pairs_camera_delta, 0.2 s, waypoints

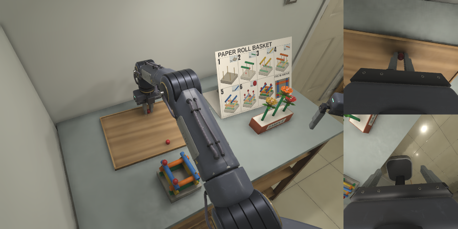R 505 46 684, -3 69 72, 96 23 -17, 110. L -108 -19 1002, -4 69 72, 89 -31 34, 17. Base. Camera 1557, 4 -69 -72

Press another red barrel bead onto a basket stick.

R: position x=+0 y=+0 z=+0 rotation rx=+0.1 ry=+0.0 rz=+0.0 | L: position x=+0 y=-5 z=-4 grip=-17 | base forward=+0 left=+0 turn_left=+0.0
